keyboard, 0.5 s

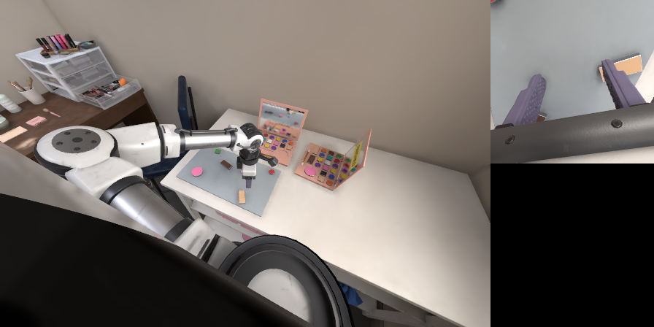R 16 557 372, 1 100 2, -5 2 -100, 68. Base. Camera 622, 0 78 62, 100 0 0

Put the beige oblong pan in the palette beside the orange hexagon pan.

> a24 f16 s56 q7
